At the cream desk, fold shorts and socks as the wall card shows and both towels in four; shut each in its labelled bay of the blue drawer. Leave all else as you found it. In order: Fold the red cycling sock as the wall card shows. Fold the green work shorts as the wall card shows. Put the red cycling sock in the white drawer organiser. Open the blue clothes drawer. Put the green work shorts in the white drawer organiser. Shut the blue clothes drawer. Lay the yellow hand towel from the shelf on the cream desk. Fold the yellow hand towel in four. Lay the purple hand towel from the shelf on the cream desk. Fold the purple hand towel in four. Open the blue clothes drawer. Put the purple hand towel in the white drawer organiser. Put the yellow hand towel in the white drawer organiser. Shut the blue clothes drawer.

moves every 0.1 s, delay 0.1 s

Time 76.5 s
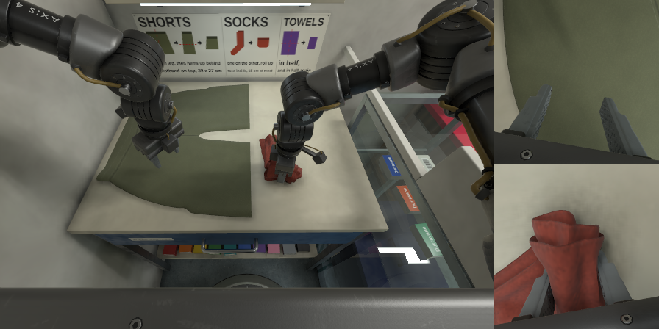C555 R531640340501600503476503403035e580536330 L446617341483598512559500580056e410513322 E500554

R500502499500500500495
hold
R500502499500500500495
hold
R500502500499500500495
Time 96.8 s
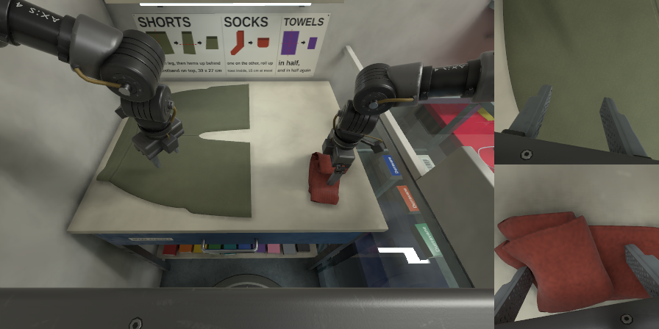C555 R569640345499600501489501401100e615539318 L446617341483598512559500580056e410513322 E500554

hold
R500501500500500500495
hold
R500501500500500500495
hold
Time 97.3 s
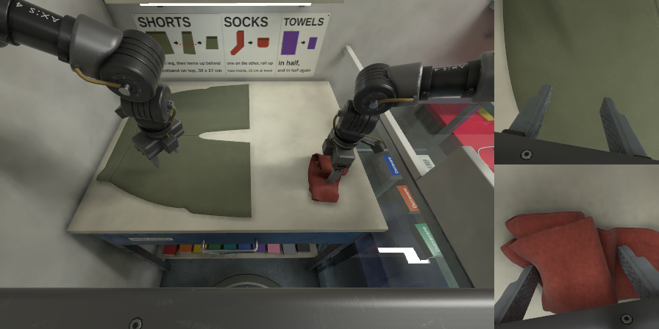C555 R569640345499600501489501401085e615539318 L446617341483598512559500580056e410513322 E500554

R500501500500500500495
hold
R501501500500500500495
hold
R500501500500500500495
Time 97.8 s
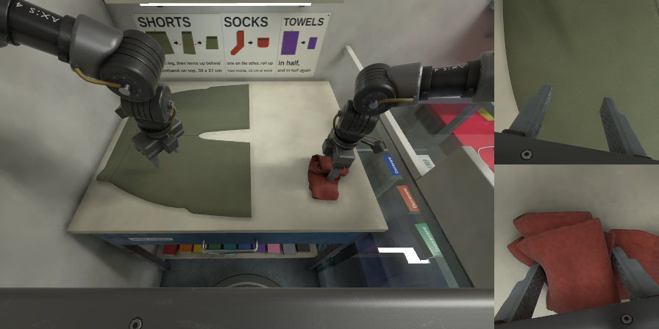C555 R569640345499600501488501401075e615539318 L446617341483598512559500580056e410513322 E500554

hold
R500501500500500500495
hold
R500501500500500500495
R500502500
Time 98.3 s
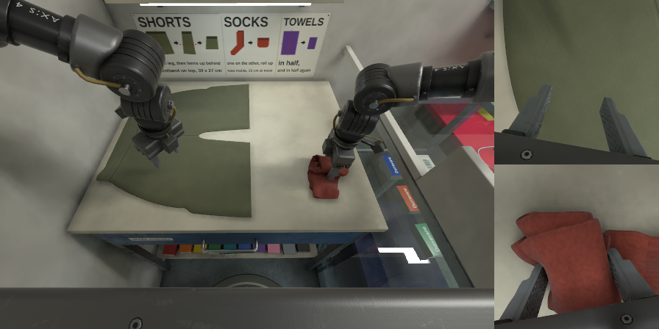C555 R569640345499600501488501401061e615539318 L446617341483598512559500580056e410513322 E500554

R500502500500500500495
hold
R501502500500500500495
hold
R501502501500500500495
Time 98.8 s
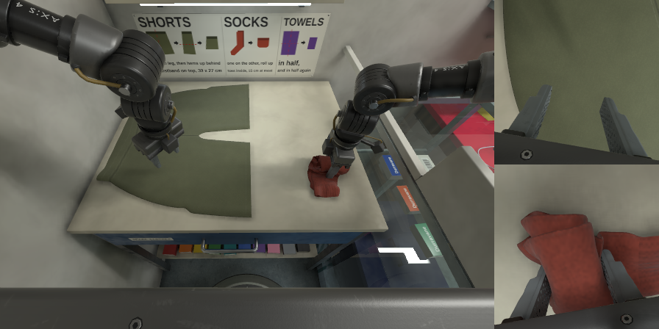C555 R569640345499600501488501401052e615539318 L446617341483598512559500580056e410513322 E500554

hold
R500502500500500500495
hold
R500502500500500500495
hold
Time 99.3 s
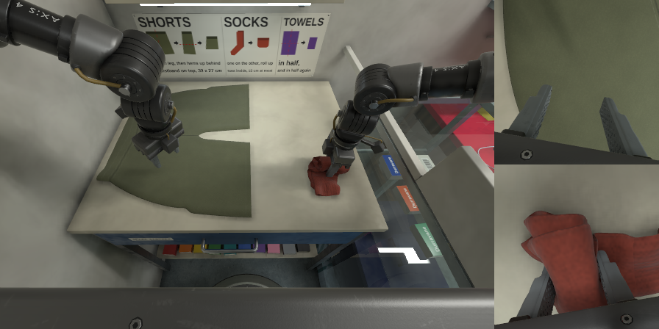C555 R569640345499600501488501401038e615539318 L446617341483598512559500580056e410513322 E500554

R500502500500500500495
hold
R500503500500500500495
hold
R501502500500500500495
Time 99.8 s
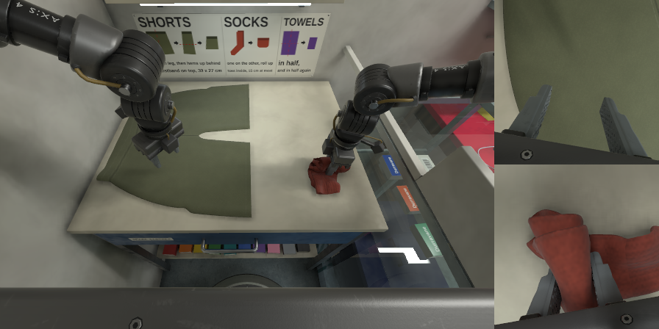C555 R569640345499600501488501401030e615540318 L446617341483598512559500580056e410513322 E500554

hold
R501502500500499500495
hold
R500502500500500499495
hold
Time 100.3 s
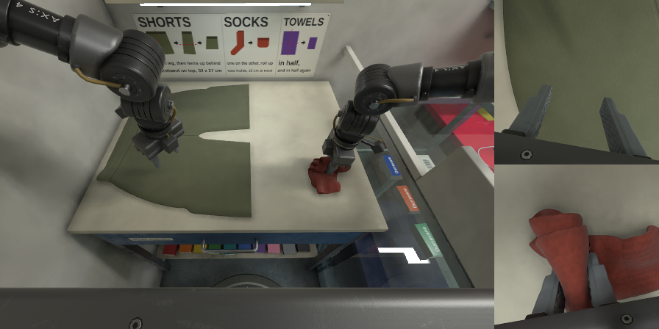C555 R569640345500600501489501401020e615539318 L446617341483598512559500580056e410513322 E500554

R500502501500500500495
hold
R501502500
hold
R501503500500500500495
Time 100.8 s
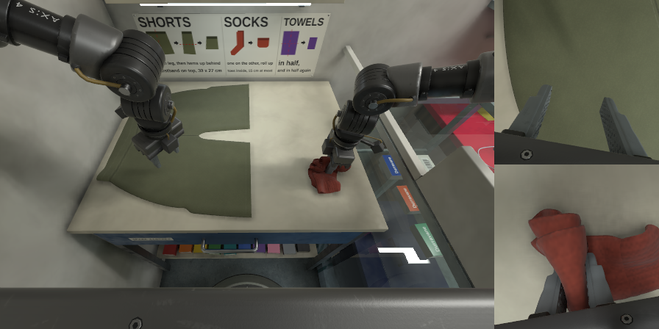C555 R569640345499600501489501401018e615540318 L446617341483598512559500580056e410513322 E500554

hold
R501502500
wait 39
R501498501504500499500
R501496502508500499500
R501494502511500498505
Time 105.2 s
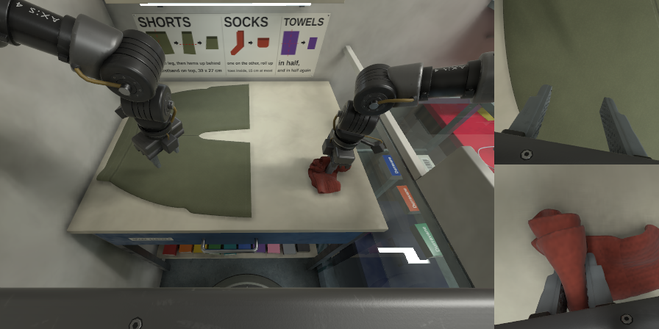C555 R569639346500600506488506401018e616539317 L446617341483598512559500580056e410513321 E500554

R500492501511499498500
R500491501511499498500
R500492502511500499500
R501493504511500499500
R501494505511500499500
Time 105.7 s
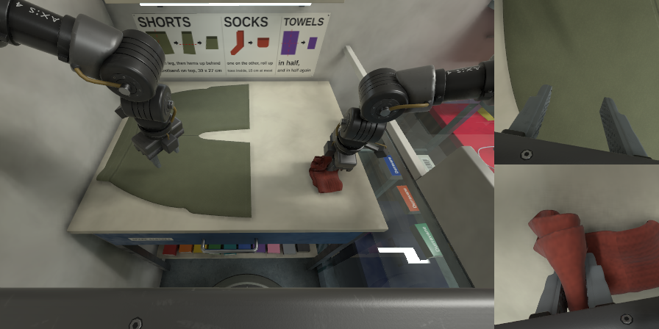C555 R569636346503597522489523403018e618537316 L446617341483598512559500580056e410513322 E500554

R501496505512500499500
R500498505513500498505
R500499505514500498500
R500500505514499498500
R500501505514499499500e497507503
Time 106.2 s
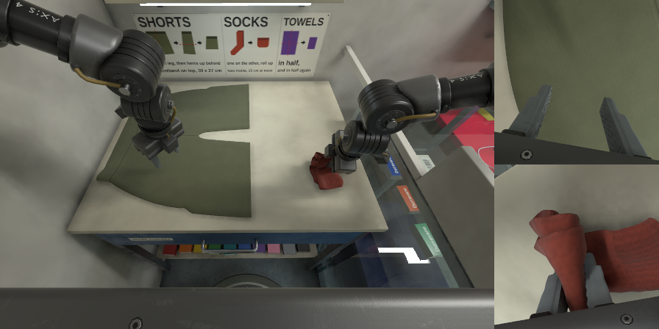C555 R570634349505590543490543410017e618539316 L446617341483598512559500580056e410513322 E500554

R501503505514500499500e494508505
R501505504515500499500
R500507503514500498500
R500505501509500499505
hold
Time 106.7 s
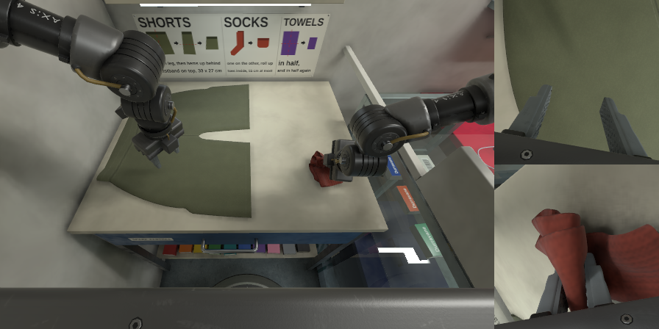C555 R570637351507578562492563423017e614545319 L446617341483598512559500580056e410513322 E500554

hold
hold
hold
hold
R499499496
R499498492501500500500
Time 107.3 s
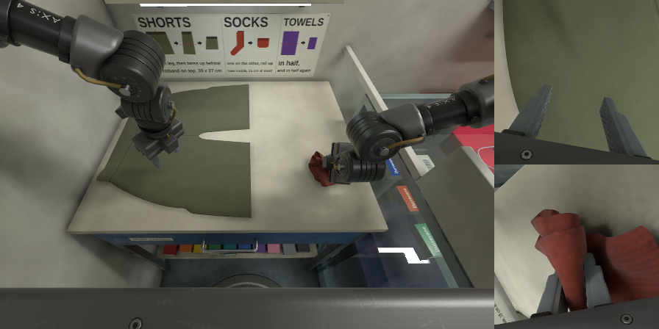C555 R570637351507577563492564423017e614545319 L446617341483598512559500580056e410513322 E500554

R499498490
R499498491
R499499494
hold
hold
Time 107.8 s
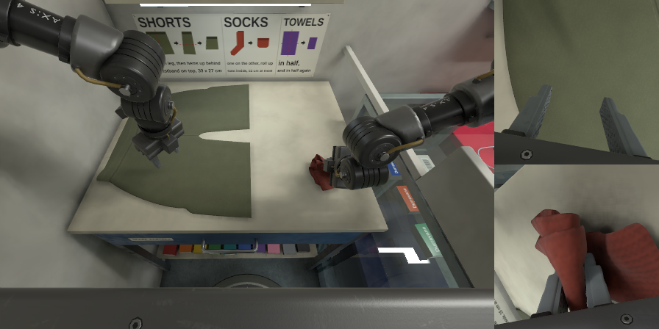C555 R569636347507577564492564424017e611544321 L446617341483598512559500580056e410513322 E500554

hold
R500498499500500500519
R500497498
R500497497
R500497496
R499498495
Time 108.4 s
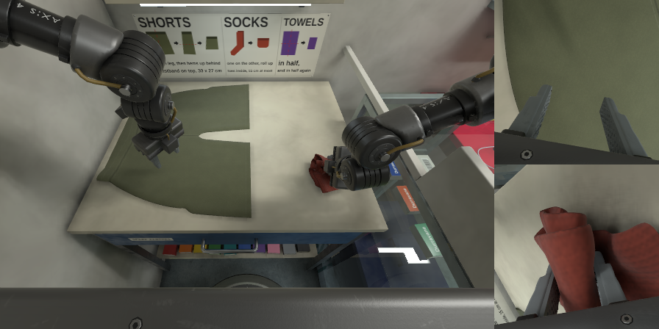C555 R569635346507577564492564424036e610543321 L446617341483598512559500580056e410513322 E500554

R499498495
hold
hold
hold
hold
hold
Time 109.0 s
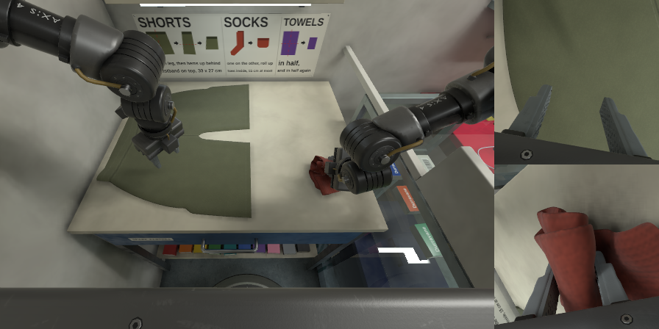C555 R569634345507577564492564424036e609543322 L446617341483598512559500580056e410513322 E500554

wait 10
R500499499
R499497496499500500500
R499493492497500500500
R499491490496500500500
R499491490496500500500
R499491490497500500500
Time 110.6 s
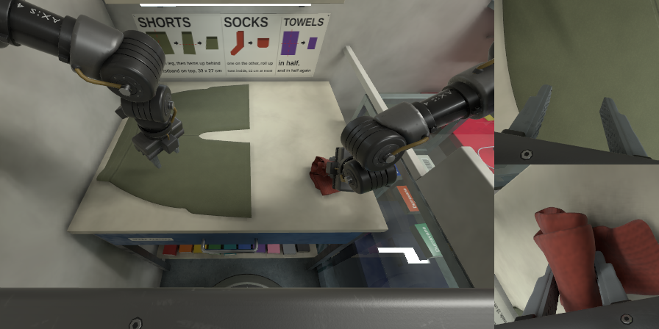C555 R569631341507580560491560421036e607538322 L446617341483598512559500580056e410513322 E500554

R499491490496500500500
R499490490496500500500
R499489491496501501500
R499487492494502502500
R500485493490503503500
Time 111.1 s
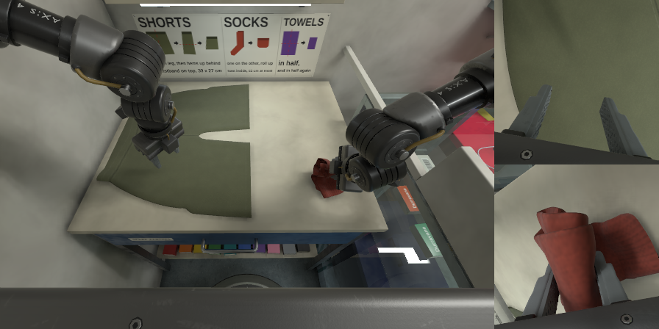C555 R568626336506585553489553416036e608531321 L446617341483598512559500580056e410513322 E500554

R501484494488503503500
R500484495488503503500
R499484496489504503500
R496483496489505503500
R487483495492508505500
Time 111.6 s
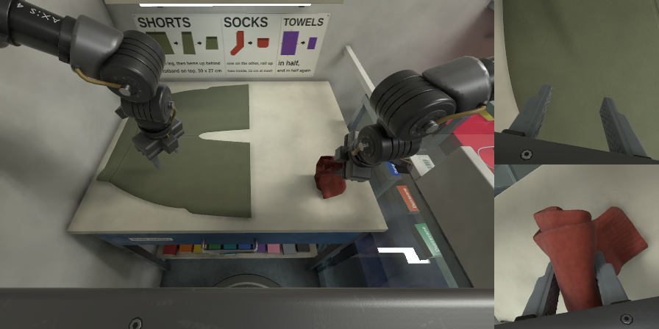C555 R567617334504594535480535409036e616522313 L446617341483598512559500580056e410513322 E500554

R477484495495511507500e486481501
R469491496496513508500e476486507
R465497499496514508500
R463504500497514508500
R464507501497514508500
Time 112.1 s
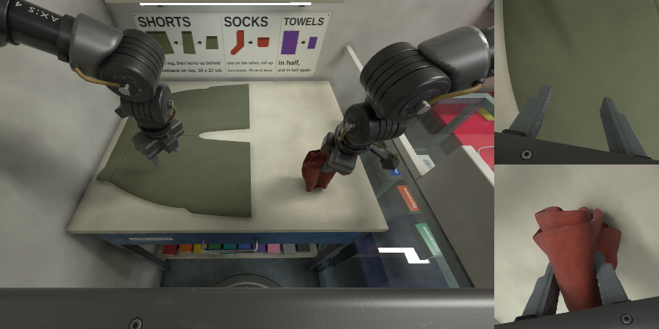C555 R552615333499596529456526414036e605517317 L446617341483598512559500580056e410513321 E500554

R465508501497514508500
R465507502497514508500
R464507501497513508500
R466506500497512508500e477505509
R478503500498508505500e484501505
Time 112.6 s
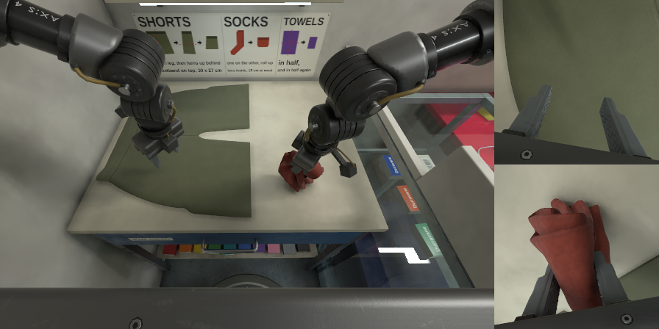C555 R534618334492597525435514426036e593521323 L446617341483598512559500580056e410513321 E500554

Re494500502
R499500500500501501500
hold
hold
hold
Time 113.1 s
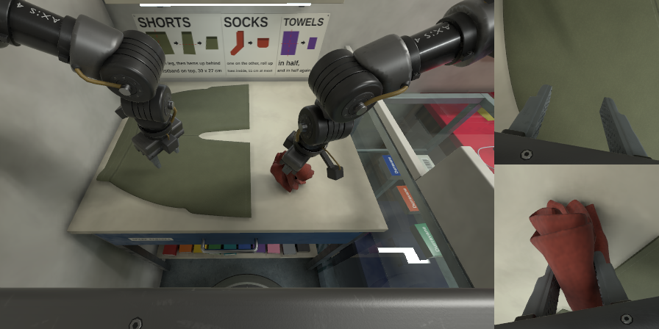C555 R533619334492597525433513427036e591521324 L446617341483598512559500580056e410513322 E500554

hold
R500499499
hold
R500500500500500500496
R500500500
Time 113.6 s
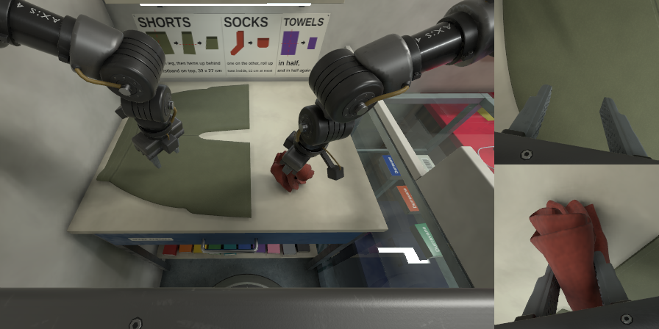C555 R533619334492597525433513427036e591521324 L446617341483598512559500580056e410513322 E500554

hold
R500499500500500500496
hold
R500500500500500500496
hold
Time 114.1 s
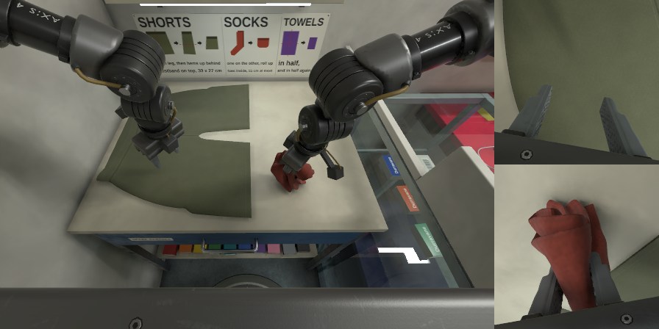C555 R533619334492597525433513427024e591521324 L446617341483598512559500580056e410513322 E500554

R500500500500500500496
hold
R500500499500500500496
hold
R500500500500500500496
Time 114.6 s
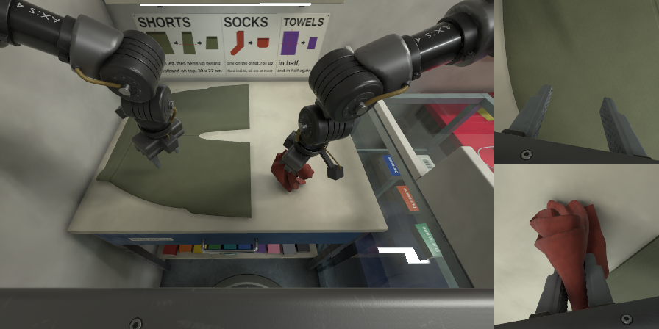C555 R533619334492597525433513427017e591521324 L446617341483598512559500580056e410513322 E500554

hold
hold
hold
R500500499500500500496
hold
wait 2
